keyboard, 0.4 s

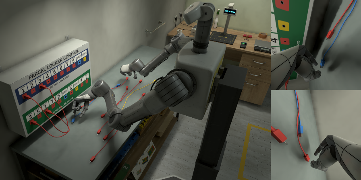R -34 974 1673, 15 77 62, -97 0 23, 10, tips 15 32 135, 16 69 135, 7 47 80, -11 44 71. L -326 973 1154, -24 77 -60, 93 0 -37, 10, tips 15 -32 134, 16 -70 135, 7 -47 80, -11 -43 72. Base. Camera 1028, 2 56 83, 100 -3 0

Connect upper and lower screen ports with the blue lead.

R> a2 f3 w1 L> a5 f3 s1 j1 x1
